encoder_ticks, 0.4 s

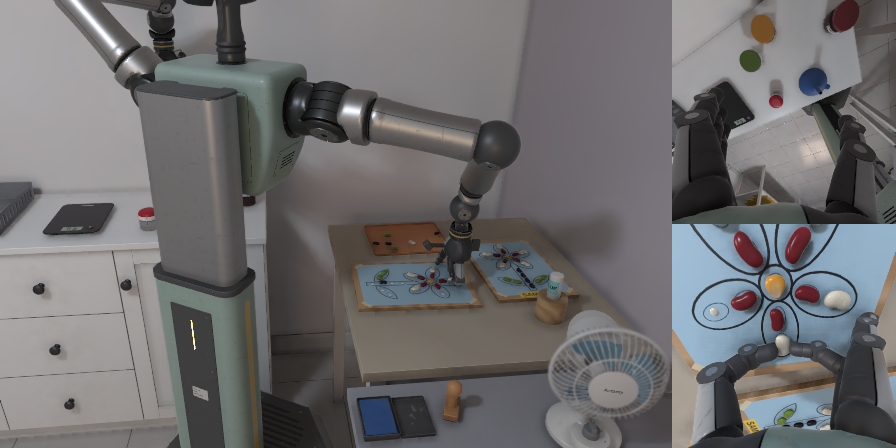R joints 49 86 -87 106 -48 -11 75, 356 -486 18, 9 4 -99, 87 48 10, 10, tips 0 -15 129, 23 87 141, 0 13 131, -23 87 141. L joints 13 134 -5 126 -70 41 -144, 341 443 427, 0 0 -100, 0 -100 0, 126, tips 0 76 145, 23 -74 147, 0 -74 147, -23 -74 147. Torso joints 776. Base. Camera -990 -733 839, 82 37 -44, 42 -91 1
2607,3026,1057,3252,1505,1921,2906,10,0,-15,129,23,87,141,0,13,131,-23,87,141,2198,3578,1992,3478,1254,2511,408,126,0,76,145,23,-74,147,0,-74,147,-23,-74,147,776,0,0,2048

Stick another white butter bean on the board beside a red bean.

2602,3021,1055,3245,1512,1920,2903,12,0,-16,128,23,87,141,0,14,131,-23,87,141,2197,3578,1992,3478,1254,2512,408,126,0,76,145,23,-74,147,0,-74,147,-23,-74,147,775,0,0,2048
